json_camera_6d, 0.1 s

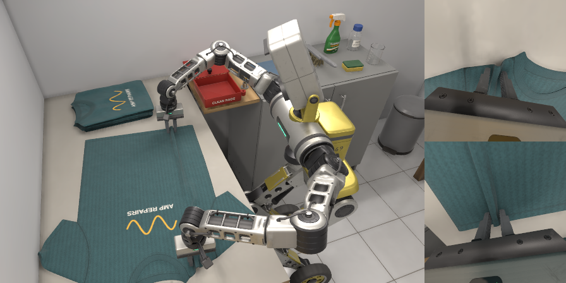R -178 -52 1463, 0 74 68, -98 14 -15, 20. L -48 360 1016, 1 73 68, -98 15 -15, 23. Base. Camera 1748, -1 -73 -68
{"right": {"position": [-0.178, -0.052, 1.463], "rotation": [0.209, 0.661, -0.720, -0.978, 0.144, -0.152], "gripper": 0.020}, "left": {"position": [-0.048, 0.360, 1.016], "rotation": [0.207, 0.665, -0.717, -0.978, 0.148, -0.145], "gripper": 0.023}, "base": [0.000, 0.000, 0.000]}

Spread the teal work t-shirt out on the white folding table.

{"right": {"position": [-0.178, -0.051, 1.465], "rotation": [0.209, 0.661, -0.721, -0.978, 0.150, -0.146], "gripper": 0.017}, "left": {"position": [-0.048, 0.361, 1.016], "rotation": [0.207, 0.665, -0.718, -0.978, 0.149, -0.144], "gripper": 0.016}, "base": [0.000, 0.000, 0.000]}
